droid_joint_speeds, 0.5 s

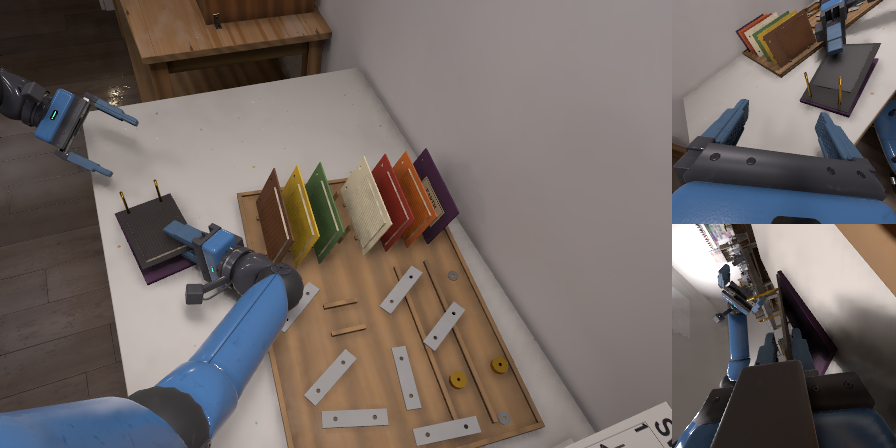R joints -6 13 52 82 -75 -17, 485 42 42, 8 97 -23, -12 -22 -97, 24. L joints 27 25 48 66 -93 38, 568 232 82, 26 -89 -37, -87 -5 -50, 94. Torso joints 761. Base. Camera 166 -346 758, 55 19 -81, 46 -88 11

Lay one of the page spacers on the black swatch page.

[0.28, -0.28, 0.47, -0.23, -0.24, 0.17, 0.75, 0.00, 0.00, 0.00, 0.00, 0.00, 0.00, 0.00, 0.000, 0.000, 0.000, 0.000]
